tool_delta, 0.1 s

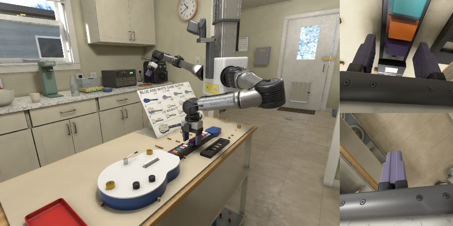R -183 103 1562, -50 85 -15, -35 -4 94, 0. L 98 383 855, 0 100 1, 76 1 -65, 61. Base. Camera 436, -1 27 96, 100 3 0

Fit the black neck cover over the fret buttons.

L500500496 B500500500
